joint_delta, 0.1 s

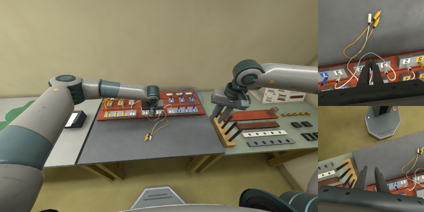R joints 104 66 -101 134 -85 87 -88, 433 -321 242, 0 0 -100, 42 91 0, 26. L joints 85 15 -103 100 -116 79 -90, 617 2 92, 29 4 -96, 0 100 4, 10. Torso joints 757. Base. Camera 136 -8 682, 68 -5 -73, -8 -100 0

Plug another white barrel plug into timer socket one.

R500499500499500500499500 L516480466540346552646495 B500500500
